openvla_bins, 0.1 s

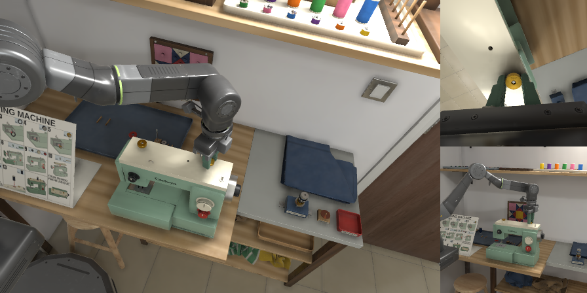R -28 39 753, -12 63 77, 54 -61 58, 25. Base. Camera 892, 12 -63 -77

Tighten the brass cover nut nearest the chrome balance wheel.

128 128 128 123 156 162 38 128 128 128
